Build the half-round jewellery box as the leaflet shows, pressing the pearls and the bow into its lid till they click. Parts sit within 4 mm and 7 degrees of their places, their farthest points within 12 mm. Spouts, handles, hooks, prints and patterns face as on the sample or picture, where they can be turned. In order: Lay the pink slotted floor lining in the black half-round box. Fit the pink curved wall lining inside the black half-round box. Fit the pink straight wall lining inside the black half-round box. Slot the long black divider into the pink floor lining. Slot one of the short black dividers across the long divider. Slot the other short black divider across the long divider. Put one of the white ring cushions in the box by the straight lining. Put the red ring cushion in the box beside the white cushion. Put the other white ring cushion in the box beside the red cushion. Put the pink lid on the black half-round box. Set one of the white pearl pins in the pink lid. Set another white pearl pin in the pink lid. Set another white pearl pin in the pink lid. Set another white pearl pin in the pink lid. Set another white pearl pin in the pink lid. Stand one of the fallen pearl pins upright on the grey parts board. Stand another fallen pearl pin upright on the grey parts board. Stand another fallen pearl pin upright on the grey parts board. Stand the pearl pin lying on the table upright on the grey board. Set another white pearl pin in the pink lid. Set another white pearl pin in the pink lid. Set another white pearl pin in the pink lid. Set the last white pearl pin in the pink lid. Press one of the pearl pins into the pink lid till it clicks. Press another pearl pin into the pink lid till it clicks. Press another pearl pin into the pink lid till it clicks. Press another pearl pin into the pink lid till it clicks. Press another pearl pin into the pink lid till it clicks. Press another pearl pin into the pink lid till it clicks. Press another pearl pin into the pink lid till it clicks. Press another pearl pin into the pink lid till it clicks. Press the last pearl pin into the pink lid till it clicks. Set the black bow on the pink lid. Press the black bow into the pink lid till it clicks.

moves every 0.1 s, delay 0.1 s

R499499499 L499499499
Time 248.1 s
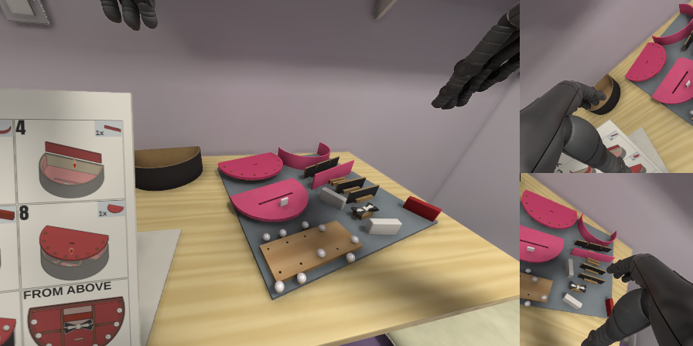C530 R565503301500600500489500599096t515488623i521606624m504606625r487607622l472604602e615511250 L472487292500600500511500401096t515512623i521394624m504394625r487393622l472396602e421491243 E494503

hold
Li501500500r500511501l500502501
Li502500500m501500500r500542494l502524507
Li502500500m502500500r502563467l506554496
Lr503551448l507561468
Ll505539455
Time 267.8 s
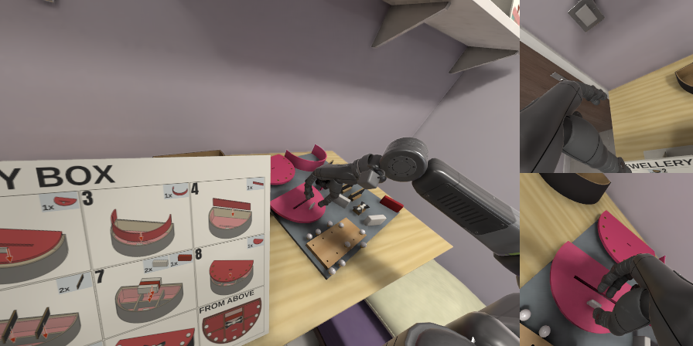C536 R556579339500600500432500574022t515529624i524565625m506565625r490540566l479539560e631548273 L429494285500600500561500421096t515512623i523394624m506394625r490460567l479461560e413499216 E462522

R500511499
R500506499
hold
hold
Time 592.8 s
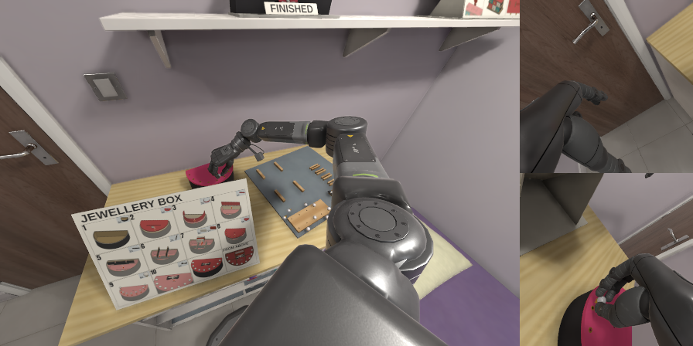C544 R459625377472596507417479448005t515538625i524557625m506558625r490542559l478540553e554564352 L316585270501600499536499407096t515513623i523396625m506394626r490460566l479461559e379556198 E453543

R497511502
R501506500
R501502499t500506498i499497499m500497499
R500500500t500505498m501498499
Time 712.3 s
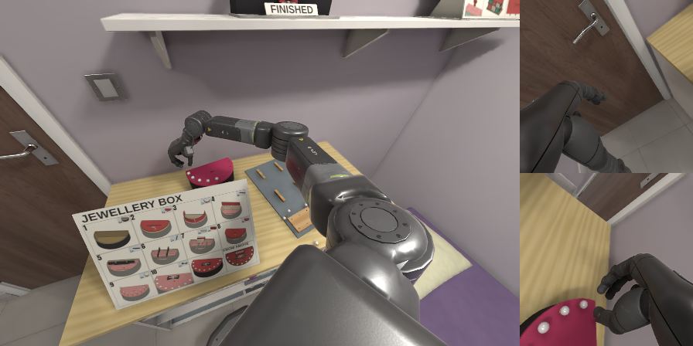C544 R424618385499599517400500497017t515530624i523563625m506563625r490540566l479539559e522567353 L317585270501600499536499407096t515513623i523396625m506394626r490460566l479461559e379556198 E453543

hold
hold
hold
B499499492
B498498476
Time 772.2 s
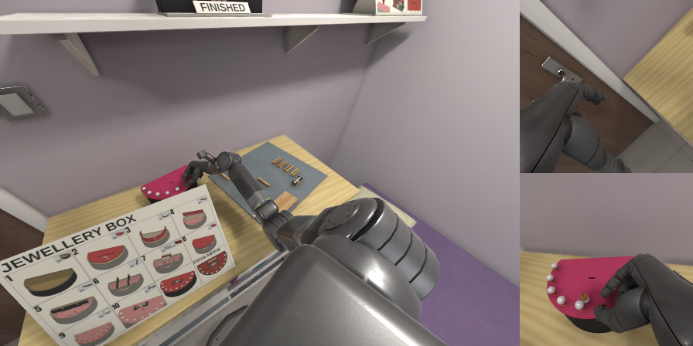C544 R426631371438566458441497581006t515531624i515562625m507543574r491540566l479539560e520622315 L316585270501600499535499407096t515513623i523396625m506394626r490460566l479461559e379556199 E453543

R495484494507493491500i500501500
R494492492508492488500
R494496491509491488500
R494497490510491488500
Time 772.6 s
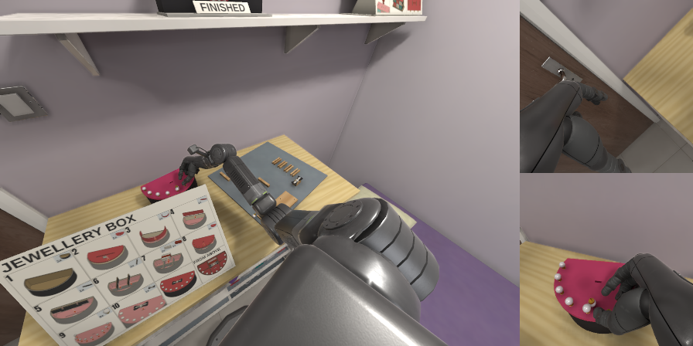C544 R424626369449576459435497576009t515529624i515564625m507543574r491540566l479539560e518618319 L316585270501600499536499407096t515513623i523396625m506394626r490460566l479461559e379556199 E453543

R493496490511490488500
R493496489511491489500
R494497489511491489500
R494498489511491489500
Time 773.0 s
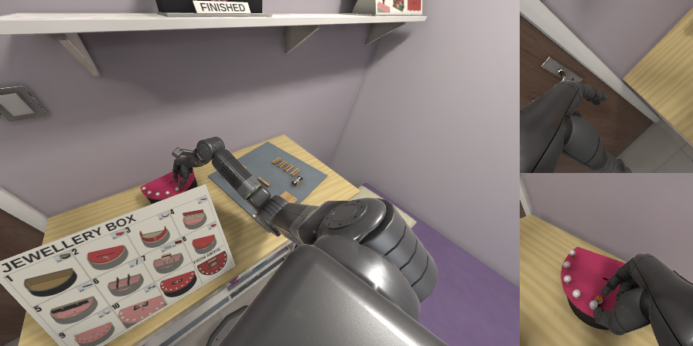C544 R422625365468588466425498566009t515529624i515564625m507543574r491540566l479539560e515614324 L317585270501600499535499407096t515513623i523396625m506394626r490460566l479461559e379556198 E453543

R494499491510491491500
R495502492509493492500
R497504495506496496500
R500506498
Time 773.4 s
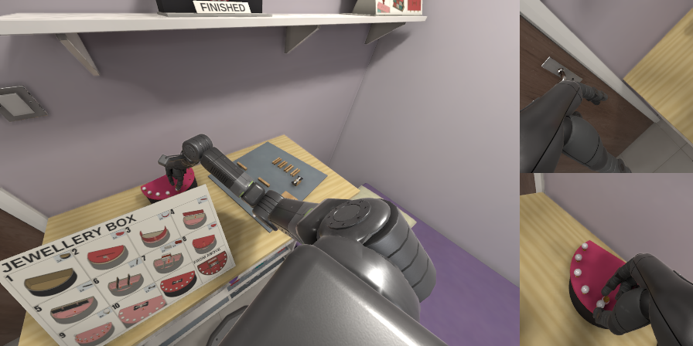C544 R420626362484596477418500557009t515529624i515564625m507543574r491540566l479539560e512611326 L317586270501600499535499407096t515513623i523396625m506394626r490460566l479461559e380556198 E453543

R502505499500499500500
R502502500
hold
R501499500
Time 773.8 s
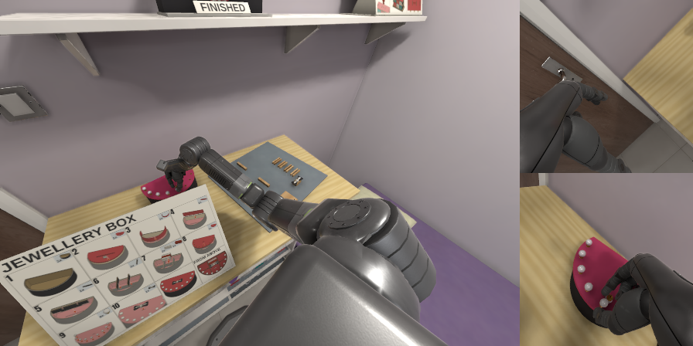C544 R420628361486597479417500555009t515529624i515564625m507543574r491540566l479539560e512611325 L317585270501600499535499407096t515513623i523396625m506394626r490460566l479461559e379556198 E453543

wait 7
R502500502
R504500504
R505500506
R505499506
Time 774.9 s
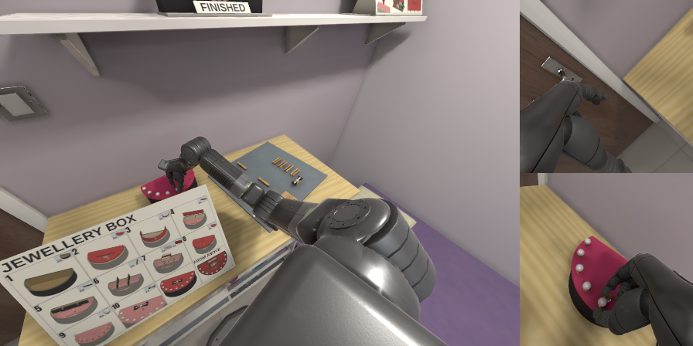C544 R421628363485597478417500555009t515529624i515564625m507543574r491540566l479539560e512611326 L317585270501600499535499407096t515513623i523396625m506394626r490460566l479461559e380556198 E453543

R505499506
R505499506
R505500505
R505499505
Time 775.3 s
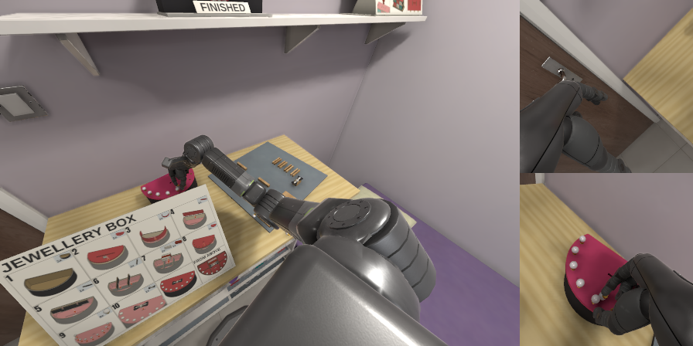C544 R422628365485597478417500555009t515529624i515564625m507543574r491540566l479539560e513611327 L317585270501600499535499407096t515513623i523396625m506394626r490460566l479461559e380556198 E453543

R505500505
R505500506
R505501505
R505501505
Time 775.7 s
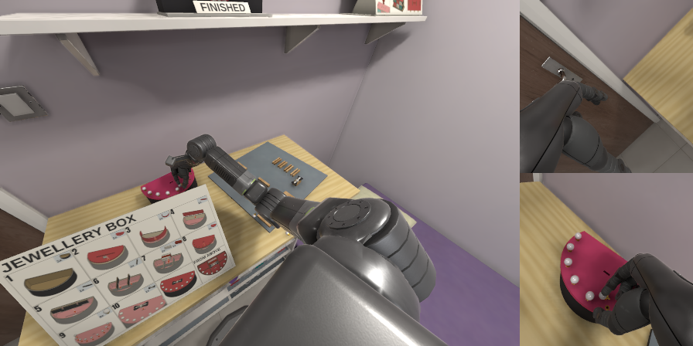C544 R424629367486597478417500555009t515529624i515564625m507543574r491540566l479539560e514610327 L317585270501600499535499407096t515513623i523396625m506394626r490460566l479461559e379556198 E453543

R505502505
R505503505
R504503504
R503503503
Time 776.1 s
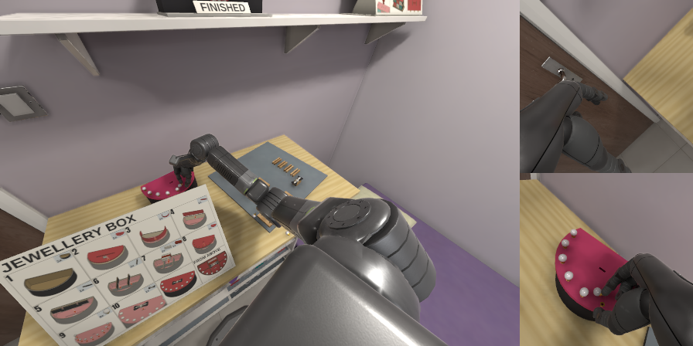C544 R425630369485597479417500555009t515529624i515564625m507543574r491540566l479539560e515610328 L317585270501600499535499407096t515513623i523396625m506394626r490460566l479461559e379556198 E453543

R502502501
R502500501
hold
R501499500
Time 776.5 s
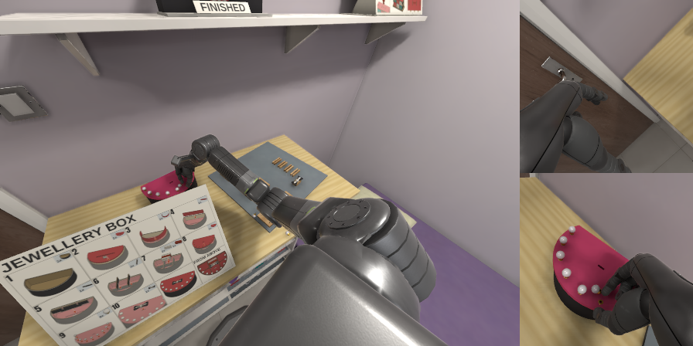C544 R426631370486597478417500555009t515529624i515564625m507543574r490540566l479539560e516610328 L317586270501600499536499407096t515513623i523396625m506394626r490460566l479461559e380556198 E453543

hold
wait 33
R497498500503500497500
R492498501506500494500
R488497500509499492500
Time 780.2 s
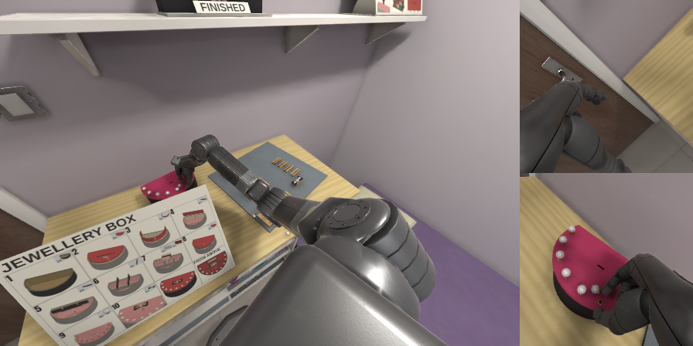C544 R425631370487597480417500555009t515529624i515564625m507543574r491540566l479539560e515610328 L317585270501600499535499407096t515513623i523396625m506394626r490460566l479461559e379556198 E453543

R488498499511499490500
R490499496511499490500
R492501493510499491500
R496502494508499493500
